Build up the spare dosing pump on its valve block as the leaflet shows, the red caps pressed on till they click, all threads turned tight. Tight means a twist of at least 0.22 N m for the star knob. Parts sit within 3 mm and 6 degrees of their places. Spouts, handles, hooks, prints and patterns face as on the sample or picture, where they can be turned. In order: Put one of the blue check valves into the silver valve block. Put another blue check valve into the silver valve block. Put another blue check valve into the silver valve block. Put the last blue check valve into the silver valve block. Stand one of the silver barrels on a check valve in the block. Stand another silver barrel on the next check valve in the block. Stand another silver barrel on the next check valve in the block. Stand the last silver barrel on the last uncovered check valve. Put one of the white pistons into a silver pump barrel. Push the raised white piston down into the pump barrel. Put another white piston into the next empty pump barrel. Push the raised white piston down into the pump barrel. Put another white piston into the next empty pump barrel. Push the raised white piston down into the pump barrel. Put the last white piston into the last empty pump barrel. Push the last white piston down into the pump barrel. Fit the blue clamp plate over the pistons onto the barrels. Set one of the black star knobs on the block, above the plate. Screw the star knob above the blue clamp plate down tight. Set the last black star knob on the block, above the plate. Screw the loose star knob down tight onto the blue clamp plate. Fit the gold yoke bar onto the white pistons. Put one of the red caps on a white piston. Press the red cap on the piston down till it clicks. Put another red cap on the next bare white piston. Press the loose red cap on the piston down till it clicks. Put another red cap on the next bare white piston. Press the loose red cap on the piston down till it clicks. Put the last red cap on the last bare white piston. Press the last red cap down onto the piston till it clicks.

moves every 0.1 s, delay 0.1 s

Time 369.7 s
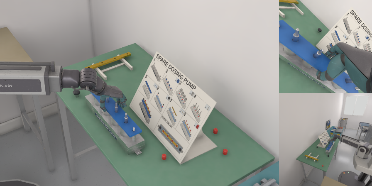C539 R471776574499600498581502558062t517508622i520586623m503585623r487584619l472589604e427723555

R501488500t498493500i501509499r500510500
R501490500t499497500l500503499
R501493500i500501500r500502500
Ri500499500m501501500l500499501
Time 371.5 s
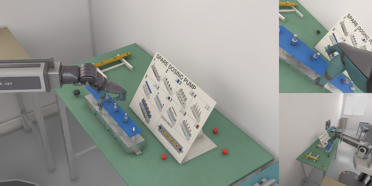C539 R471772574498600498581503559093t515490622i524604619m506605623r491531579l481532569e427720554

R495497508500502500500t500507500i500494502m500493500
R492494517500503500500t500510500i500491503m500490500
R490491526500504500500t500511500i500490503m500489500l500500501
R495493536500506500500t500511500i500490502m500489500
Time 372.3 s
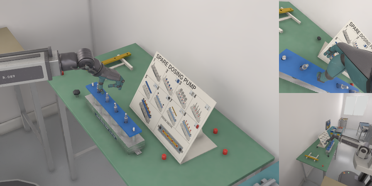C539 R470769596498600498589502546061t515510622i524586623m506586623r491532578l482532570e424717574

R528516539501516499500t500499500m500497500
R524516535501518499500
R519516529500519500500t500510499i500497500m500495499
R514514524500519500500t501527495i499488500m500486497r500499496l501500497
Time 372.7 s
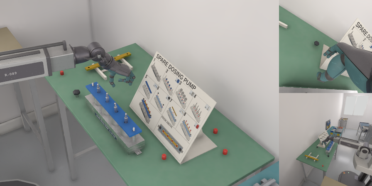C539 R482776615499600499598502520060t515509622i524584623m506584623r491532578l482532570e435724598

R512512522501519499500t500502500i500499500m500499500r500499500l501501501
R510510520501519499500t500493501i500504500m500504501
R510509517500519500500m500508501r500500501l500501502
R511508515500519500500
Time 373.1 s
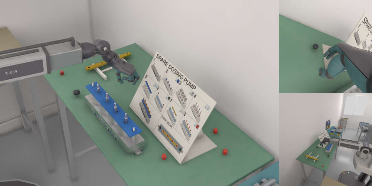C539 R487781624499600500600501492052t515515622i524582623m506582623r491531579l482532570e438728612

R512507514500519500500
R513506512500519500500
R515505511500519500500
R519504510500518500500
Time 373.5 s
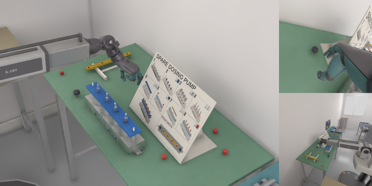C539 R491784629499600500594501467057t515512622i524584623m506584623r491531578l482533570e443730622

R522503509500518500500
R523502508500518500500
R524501506500517500500
R523501505500513500500
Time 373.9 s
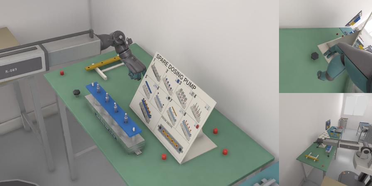C539 R501785634500600500580501440057t515512622i524584623m506584623r491531578l482533570e458732635

R521503504500509500500
R516505504500506500500
R509508502
R503507501
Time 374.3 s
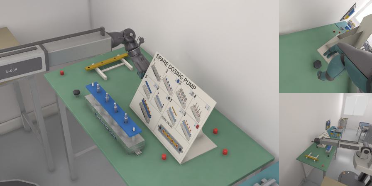C539 R509787636500600500571501430057t515512622i524584623m506584623r491531578l482533570e466734639

R501504500
hold
hold
hold
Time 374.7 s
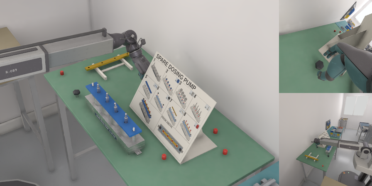C539 R510788636500600500571500430057t515512622i524584623m506584623r491531578l482533570e466735639

hold
hold
R500499499
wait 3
R501504500t500505500i500499500m500497501
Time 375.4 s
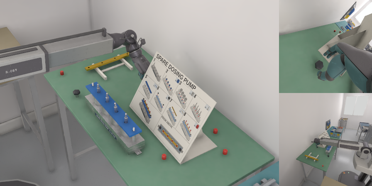C539 R510788635500600500571500430057t515512622i524584623m506584623r491531578l482533570e466735639

R502509500t500508500i500495500m500493501
R502512500t500511500i500492500m500490500
R501513499t500509500i500491500m500489500
R500512499i500492500m500489500
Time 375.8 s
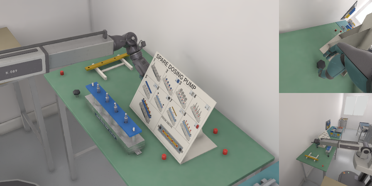C539 R510792636500600500571501430042t515520622i524578623m506576623r491531578l482533570e467737639

R501510499i500492500m500494500
R501507500t499503500i500492500m500494500
R501504500t500504498i500495499m500496498
R500502500t501517494i499491498m500490496r500499496l501499498
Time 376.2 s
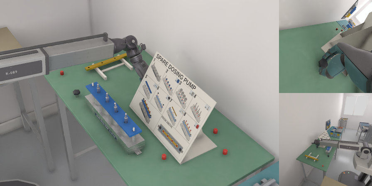C539 R510796636500600500571500430030t515523623i524569623m506568624r491531578l482533570e467741639

Rt503529488i498486496m499485493l501499496
Rt504535485i498483495m499481492r500499496l502499496
Rt503526490i498487496m499485494r500499496l502500496
Rt502523492i499489497m500487495r500499496l502500496
Rr500499496l501499496
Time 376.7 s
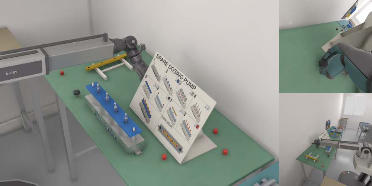C539 R510796636500600500571500430026t516526621i524567623m506567622r491530574l483531565e467742639

R501499499r500499496l501499496
R500494497r500499496l500499496
R497490495500499500500r500499496
R487493493500495500500r500499496l500500498
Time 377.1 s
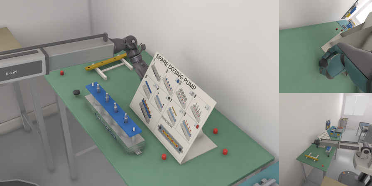C539 R510795635500600500572500430027t516526621i524567622m506567623r491529570l484530559e466740638

R476498490500490500500r500500496l500501498
R470501488500485500500
R468502487500482500500t502525491i498487497m499486495r500500497
R470501485500481500500t503528489i497486497m499484494r500500497
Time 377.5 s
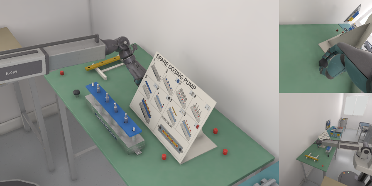C539 R501794631500600500581500441027t516526621i524567622m506567623r492528566l483531557e456739632

R474499485500481500500t503531487i497484496m499482493
R478497485500481500500t504533485i497482495m500482492
R481496484500481500500r500501498
R485494483500481500500
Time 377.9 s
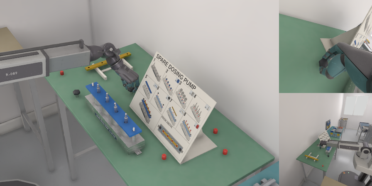C539 R488793624500600500595500470026t516526621i523567623m506567623r492528565l483531556e438738615

R487493484500481500500
R490492484500481500500
R493491484500481500500t503531486i498483495
R495490483500481500500
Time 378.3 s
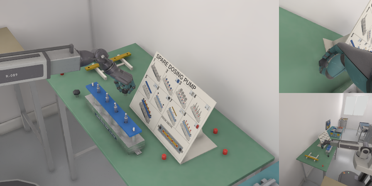C539 R483790617500600500600500499026t516526621i523567623m506567623r492529564l483531556e432735602

R497489483500481500500t502530487m499483493
R499489482500480500500
R501489482500480500500
R502489482500481500500
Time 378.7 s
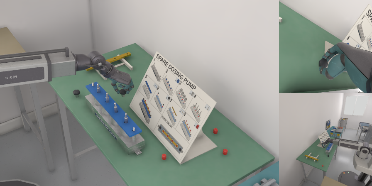C539 R481786611500600500597500524026t516526621i523567623m506567623r492529564l483531556e432732592

R503490482500481500500
R504490482500481500500
R506490481500480500500
R507490481500480500500
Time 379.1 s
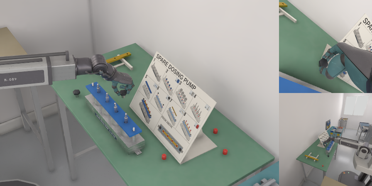C539 R482781602500600500584499554026t515526621i523567623m506567623r492529564l483531556e438727576

R507490481500481500500
R508491481500481500500
R509492480499480501500
R509492480499480501500
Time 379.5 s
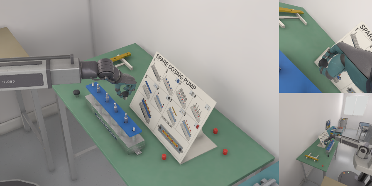C539 R485776594501600501565499576026t515526621i523567623m506567623r492529564l483531556e447724565

R510492480500481500500
R511493479500481500500
R511493479500481500500
R511493478500481500500
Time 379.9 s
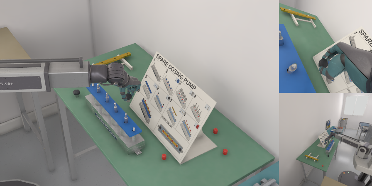C539 R489773585500600501540499592026t515526621i523567623m506567623r492529564l483531556e458721555

R511494478500481501500
R511494478500481501500
R512494476499481500500
R512494476499481500500
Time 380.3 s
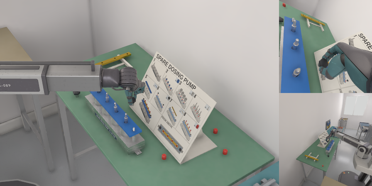C539 R494770575500600501512499599026t515526621i523567623m506567623r492529564l483531556e471719546

R511494475500481500500
R510494473500481501500
R510493470499481501500t502527489i498486496m500484493r500500498
R509492468499481500500t503529488i498485496
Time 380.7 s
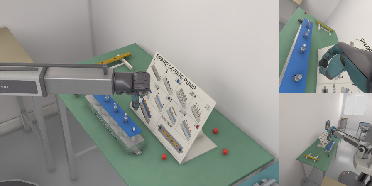C539 R498767563500600501483499599026t515526621i523567623m506567623r492529564l483531556e484716537

R506491464499481500500t503531487i498484496m500483493
R500489461500484501500t503532486i498483495m499482492
R495488461500488501500
R490490467499493500500
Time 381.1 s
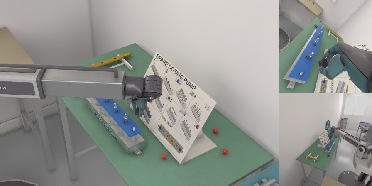C539 R500763547499600501458498591026t515526621i524567623m506567623r492529564l483531556e490712525

R489493474499497500500t503531487
R493498483
R498501490t502524491i498488497m500487494
R500502497t502521492i498489497m500488495
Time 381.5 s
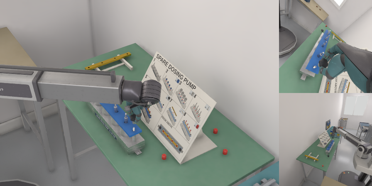C539 R496761537500600501454499589026t515526621i524567623m506566623r492529564l483531556e488711519

hold
Rt502523492
hold
hold
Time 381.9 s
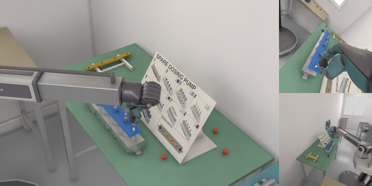C539 R496761537499600501454499589027t515525621i524567622m506567623r492529564l483531556e488711519

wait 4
R500505501
R499509501
R499510501
R500508500
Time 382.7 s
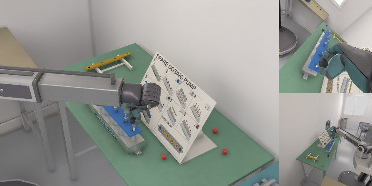C539 R496764537499600501454499589027t515525621i524567622m506567623r492529564l483531556e488714519

R501506500
R501505501
R500504501
R500503501
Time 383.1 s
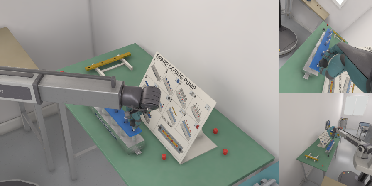C539 R496766537499600501454499589027t515525621i524567622m506567623r492529564l483531556e488716519

hold
hold
Rt503523492m500487495
hold
hold
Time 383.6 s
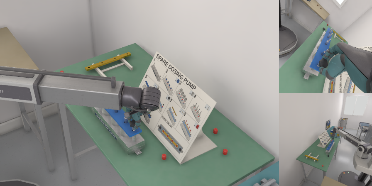C539 R496767537499600501454499589027t515525621i524567622m506567623r492529564l483531556e488717519

R500502500
R500504500
R501505501
R501504501499501499500
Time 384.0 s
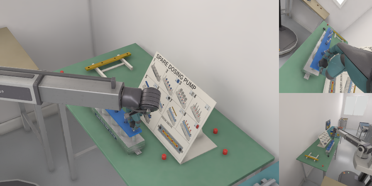C539 R496768537499600501454499589027t516525621i524567622m507567623r492529564l483531556e488718519

R500502501499506499500
R500502500500512500500t503526490i498486496m499485494
R501502500500521500500t504530488i498485496m499484493
R501502500500531500500t505533486i497483495m499482492
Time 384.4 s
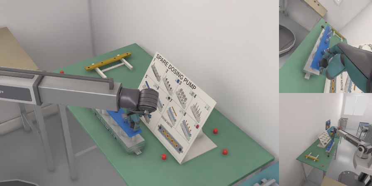C539 R496769537500600500466500594027t515525621i524567622m507566622r492529564l483531556e483718517

R501502500500542500500
R501502500500549500500
R501502500500552500500t504533486
R501502500500553500500
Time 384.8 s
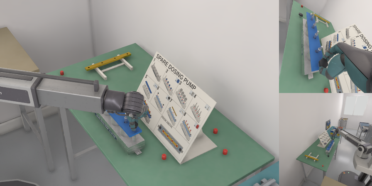C539 R496769537500600500519501598026t516525621i523567622m507566622r492529564l483531556e471718515

R500502500500553499500
R500502499500553499500
R500502500500553499500
R500502500500553499500
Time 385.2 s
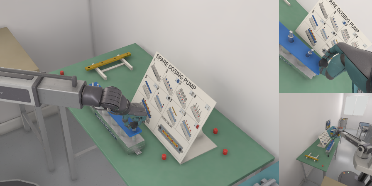C539 R496769536499600500588501548026t516525621i523567622m507566622r492529564l483531556e448718527

R500502500500553500500
R500502500500553500500
R500502501499553500500
R500501501499553500500
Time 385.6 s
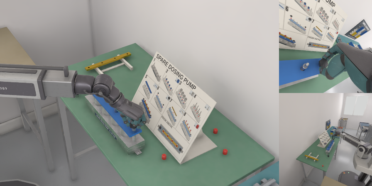C539 R496769536499600501596501472026t516525621i523567622m507566622r492529564l483531556e444718544

R500501501499553500500
R500501501499553500500
R500501501500553500500
R500501501500553500500
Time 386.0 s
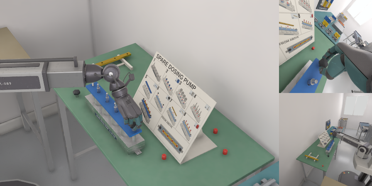C539 R496769536500600501547500412026t516525621i523567622m507566622r492529564l483531556e456718558

R500501501500553501500
R501501501500553501500
R501501502500548501500
R501501502500540501500
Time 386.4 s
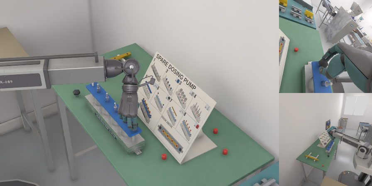C539 R495769536501600500481501402026t516525621i523567622m507566622r492529564l483531556e471718562

R501501501500524501500
hold
hold
R501500501t503525491i499487497m499486495r500500499
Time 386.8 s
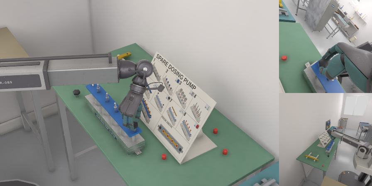C539 R495769536501600500446500416026t516525621i523567622m507566622r492529564l483531556e482718561

R502500501501499501500t501509498i500496499m499495499
Rt500499500i499500500m500501500r499500500l499500500
R501500500500498500500i499500500r499500500l499500500
R501500500500497500500t500499500i499500500m501500499r500500499l501500500
